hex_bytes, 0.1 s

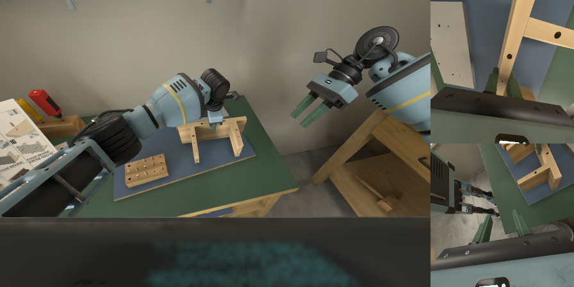R 247 309 355, -56 79 -24, -11 22 97, 45. L -11 459 483, -4 98 19, 19 20 -96, 18. Base. Head 0 50. Camera 583, 0 77 64, 100 0 0

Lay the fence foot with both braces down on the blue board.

8008008008008008009827FE8037F7800800800FF1800800800800800
